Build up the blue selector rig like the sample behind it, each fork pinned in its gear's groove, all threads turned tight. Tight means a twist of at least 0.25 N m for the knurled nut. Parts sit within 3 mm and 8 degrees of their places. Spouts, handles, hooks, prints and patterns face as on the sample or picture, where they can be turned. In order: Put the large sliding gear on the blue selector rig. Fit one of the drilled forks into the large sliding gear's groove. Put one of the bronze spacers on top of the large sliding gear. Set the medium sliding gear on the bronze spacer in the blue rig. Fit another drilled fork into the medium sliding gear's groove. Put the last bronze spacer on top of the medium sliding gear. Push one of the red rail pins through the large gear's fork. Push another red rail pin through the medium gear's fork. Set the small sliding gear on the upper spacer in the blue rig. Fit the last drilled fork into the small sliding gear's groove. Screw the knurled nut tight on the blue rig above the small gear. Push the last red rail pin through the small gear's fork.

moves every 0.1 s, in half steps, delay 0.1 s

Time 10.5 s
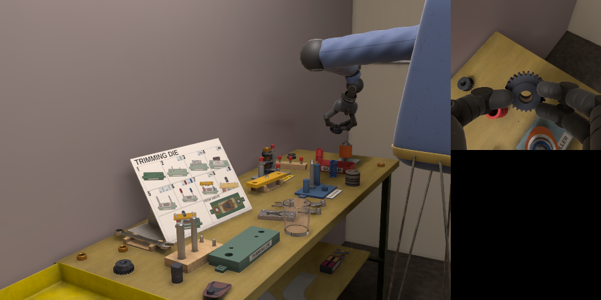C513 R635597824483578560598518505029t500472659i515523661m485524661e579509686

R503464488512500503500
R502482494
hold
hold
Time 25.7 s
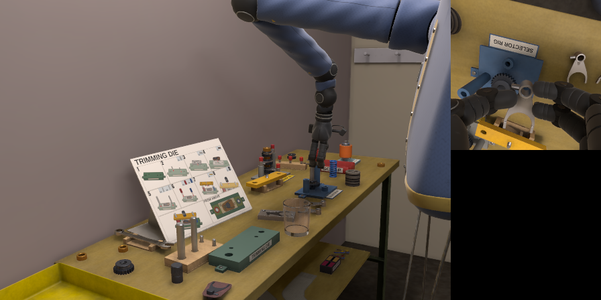C513 R588610681499599510459509409018t500478659i515517660m485519660e522467607

R549512538480504490500
R532536522488502493500
R515556506
R505566498
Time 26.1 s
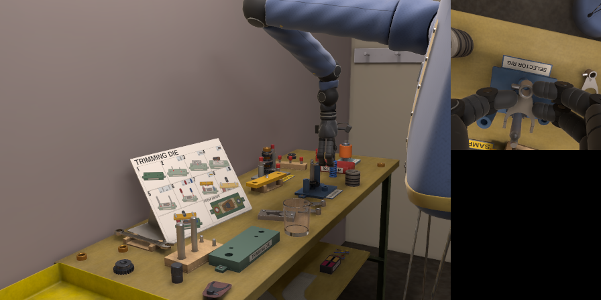C513 R596617687504600499458501409018t500478659i515517660m485519660e528474619

R502564496
R501552498
R501534498
R502518496
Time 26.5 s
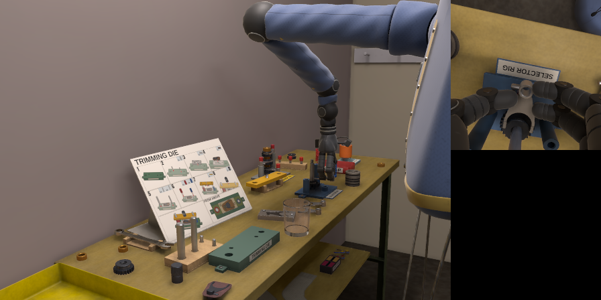C513 R596629687504600500458501409018t500478659i515517660m485519660e528483621

hold
hold
R501496498
hold
